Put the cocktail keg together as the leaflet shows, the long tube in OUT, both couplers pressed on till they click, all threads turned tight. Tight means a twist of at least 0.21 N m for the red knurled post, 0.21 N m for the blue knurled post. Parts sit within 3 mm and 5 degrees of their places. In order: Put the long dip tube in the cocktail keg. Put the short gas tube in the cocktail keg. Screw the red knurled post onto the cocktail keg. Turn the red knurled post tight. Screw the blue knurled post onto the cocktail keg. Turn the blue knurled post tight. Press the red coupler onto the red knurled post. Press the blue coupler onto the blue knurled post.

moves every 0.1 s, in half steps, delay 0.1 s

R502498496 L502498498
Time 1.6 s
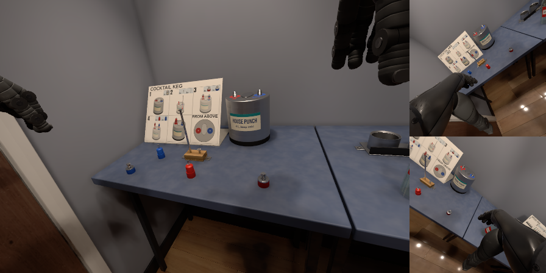C523 R538504295500600500539500592096t515488623i521606624m504606625r487607622l472604602e581495228 L434509296500600500461500408096t515512623i521394624m504394625r487393622l472396602e374512244 E524503

R500494496 L500494496
R500486494e498492500 L500486494e498490496
R498476492502500500500e498484500 L500476492502500500500e496478490
R500466490e498472496 L500468492e494464486
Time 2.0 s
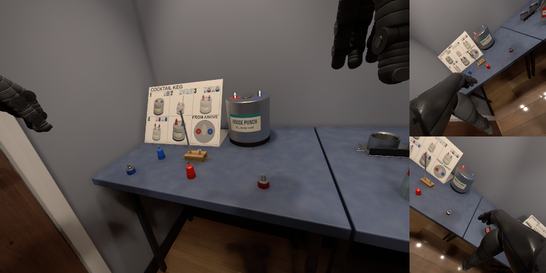C523 R539503296500600500539500592096t515488623i521606624m504606625r487607622l472604602e581496229 L434509297500600500461500408096t515512623i521394624m504394625r487393622l472396602e375513244 E524503

R500462492e496466494 L500464492502500500500e494456486
R500456496502500500500e492458492 L500456494e494448484
R500450498e488454492 L500450496e496440482
R502444496e486452490 L500444498e498436482
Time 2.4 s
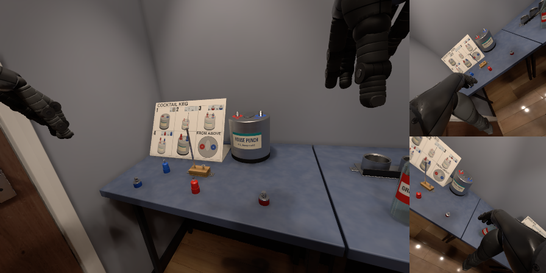C520 R542506302500600501540499592096t515488623i521606624m504606625r487607622l472604602e583500234 L438513303500600501460501408096t515512623i521394624m504394625r487393622l472396602e376516249 E524503

R502446496e486452490 L502446498e498438484
R502454498e490454490 L502452496e496444486
R502458498e490456490 L502456498e494446486
R500458498e490456490 L502456498e494448486
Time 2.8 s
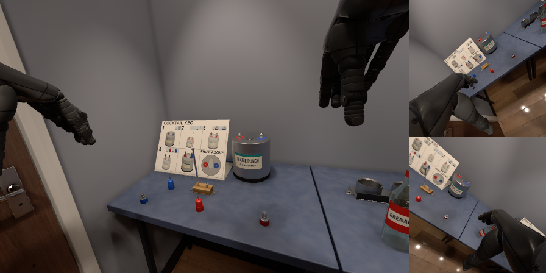C516 R546509309500600501541499591096t515488623i521606624m504606625r487607622l472604602e584504239 L441516312500600501459501409096t515512623i521394624m504394625r487393622l472396602e380516255 E524503

R500456498e490456492 L500456498e496448488
R502458498e492456492 L500458498e494448488
R502456498e492456490 L502456498e496446488
R502454498e490454490 L502452498e498446488
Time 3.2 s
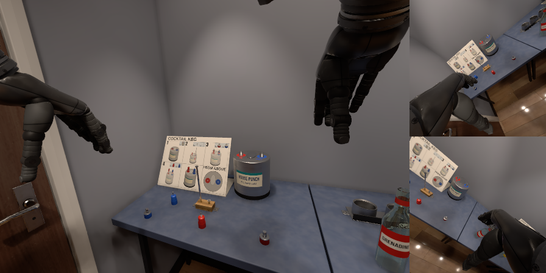C513 R549513317500600501541499591096t515488623i521606624m504606625r487607622l472604602e585507244 L445520320500600501459501409096t515512623i521394624m504394625r487393622l472396602e383517260 E524503

R502456498e490456492 L502454498e498448488
R502458498e492458492 L502458498e496450490
R502458498e490458492 L502456498e498450490
R502460498e492460494 L502460500e498452492
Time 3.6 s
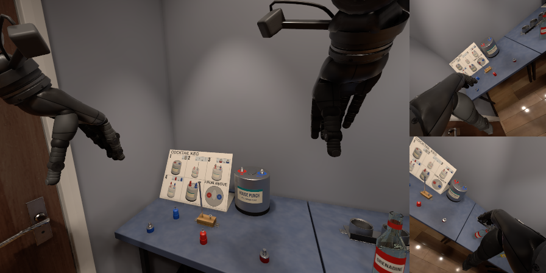C510 R552515323500600501541499591096t515488623i521606624m504606625r487607622l472604602e586509248 L448522326500600501459501409096t515512623i521394624m504394625r487393622l472396602e385517264 E524503

R504458500e490458494 L502458500e498450492
R504458500500500500500e490458494 L504458500e498452494
R502460500e490458494 L504456500e498452494
R502460500e490458496 L502456500e500452494
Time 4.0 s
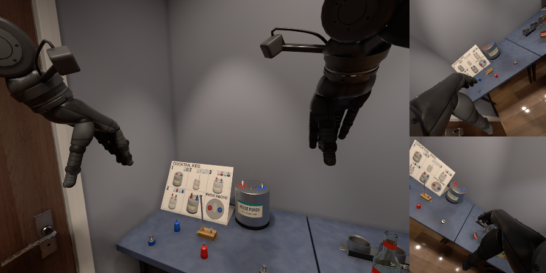C508 R555517328500600501541499591096t515488623i521606624m504606625r487607622l472604602e587511252 L451524332500600501459501409096t515512623i521394624m504394625r487393622l472396602e388516268 E524503

R504458500e492458496 L502456500e500452494
R504458500e492458496 L504458500e500452496
R502460500e494460496 L504460500500500500500e498454496
R502460500e492460498 L502458498e498454496
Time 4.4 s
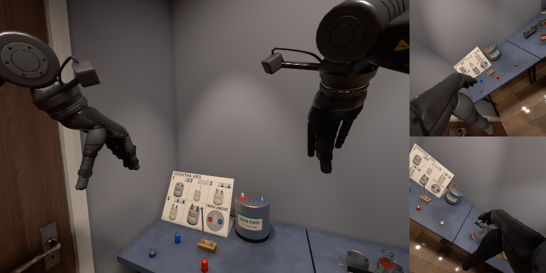C506 R557519333500600501542499591096t515488623i521606624m504606625r487607622l472604602e587512255 L453525337500600501459501409096t515512623i521394624m504394625r487393622l472396602e390516272 E524503

R504460500e494460498 L502458500e500454496
R504456500500500500500e492458498 L504456500e500454498
R504458500e492458498 L504456500e500454500
R502458500e494458498 L502456500500500500500e500456500
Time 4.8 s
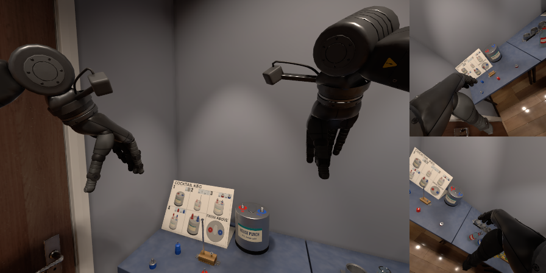C505 R559520336500600501542499591096t515488623i521606624m504606625r487607622l472604602e588514258 L455526340500600500459501409096t515512623i521394624m504394625r487393622l472396602e391516274 E524503

R502460500e494458500 L502458500e500456500
R502458500e494460500 L504458500e500456500
R504460500e496460500 L504458500e500456500
R504464500498500502500e498462500 L502462500e498460500
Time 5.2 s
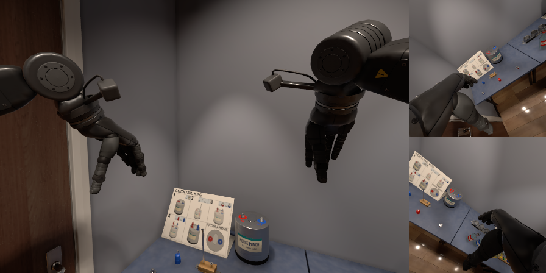C504 R560521339500600501542499591096t515488623i521606624m504606625r487607622l472604602e588514260 L456527343500600500459500409096t515512623i521394624m504394625r487393622l472396602e392516276 E524503

R504470498e504464500 L502470500e494464502
R502478498500500500500e504472502 L502478498e494474504
R502486500e502486502 L502486498
hold
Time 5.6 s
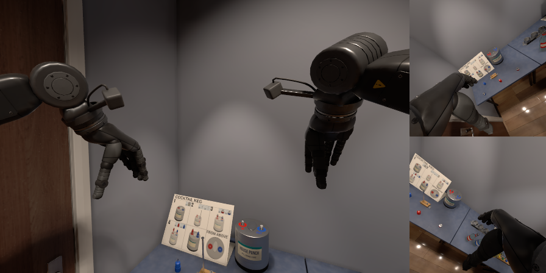C503 R561524340500600500542500591096t515488623i521606624m504606625r487607622l472604602e589515261 L456530344500600500459500409096t515512623i521394624m504394625r487393622l472396602e392516277 E524503

hold
hold
R502496496
hold
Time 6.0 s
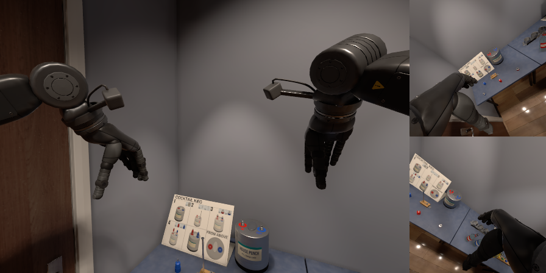C503 R561523340500600500542500591096t515488623i521606624m504606625r487607622l472604602e589515261 L456529344500600500459500409096t515512623i521394624m504394625r487393622l472396602e392516277 E524503

hold
R498500500500500502500
R492504502502500508500
R482508507505500516500e504504500
R472512511507500522500e506504500
R461514516507500530500e508508502
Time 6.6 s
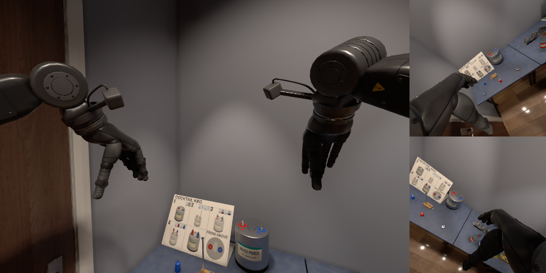C503 R558525341494600501542501591096t515488623i521606624m504606625r487607622l472604602e589515261 L456529344500600500459500409096t515512623i521394624m504394625r487393622l472396602e392516277 E524503

R451516516508502540500e512512503
R443516517508504548500e516514501
R433516515505504558500e518518503
R425512514501506566500e518520503
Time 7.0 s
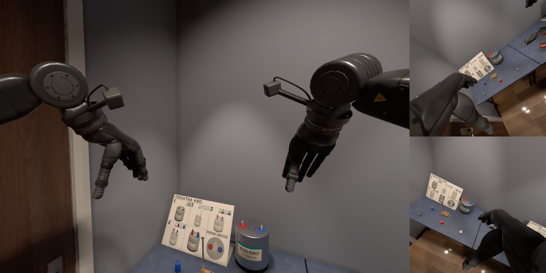C503 R547528345468595506541508591096t515488623i521606624m504606625r487607622l472604602e592518261 L456529344500600500459500409096t515512623i521394624m504394625r487393622l472396602e392516277 E524503

R420506510497512574500e520522503
R418498504492516582500e524524501
R420486500484518593500e526526501
R428478497475520599500e526528501
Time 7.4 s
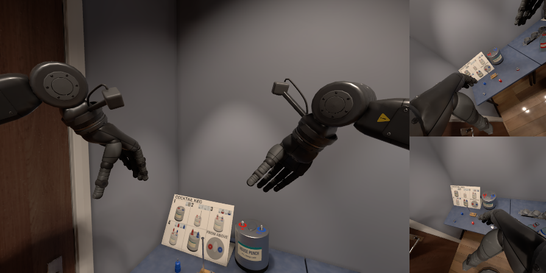C503 R528529347426567507538533587096t515488623i521606624m504606625r487607622l472604602e596522262 L456529344500600500459500409096t515512623i521394624m504394625r487393622l472396602e392516277 E524503

R442470499463524606500e526530501
R456464500453526612500e528534499
R474460505443528617500e528536499
R495462512435528617500e526536499
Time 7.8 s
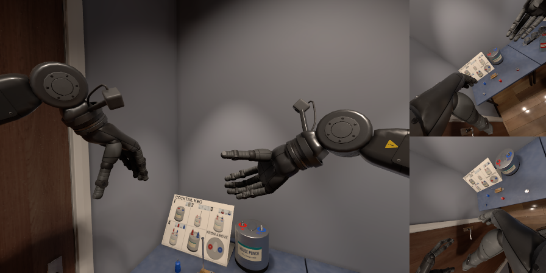C503 R514521347401503513511574567096t515488623i521606624m504606625r487607622l472604602e601528262 L456529344500600500459500409096t515512623i521394624m504394625r487393622l472396602e392516277 E524503

R515470519425528620500e526536499
R533486526420528622500e526536497
R550506534414528622500
R562530539407528620500
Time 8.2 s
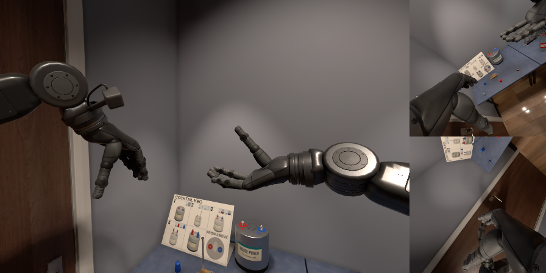C503 R516513352432445548450583524096t515488623i521606624m504606625r487607622l472604602e607535262 L456529344500600500459500409096t515512623i521394624m504394625r487393622l472396602e392516277 E524503

R572556537407528618500
R573582531409530616500
R573608523409534612500
R569626511411536608500e518534493
